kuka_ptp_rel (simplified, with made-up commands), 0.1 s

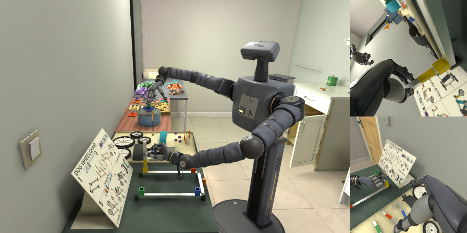R joints 118 82 -103 105 111 -58 26, 509 -330 1127, -4 50 -87, 100 9 0, 96, tips 15 -12 123, 23 106 124, 6 106 125, -10 39 68, -22 39 60. L joints 74 16 -109 69 -107 -28 98, 677 -101 941, 91 -42 2, 42 91 2, 8, tips 11 -34 124, 25 -57 126, 5 -57 125, -10 -43 56, -22 -42 51. Torso joints 691. Base. Camera 1028 875 1523, -44 -83 -35, -89 46 1

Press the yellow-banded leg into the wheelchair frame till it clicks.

L: GRIP(0.0)
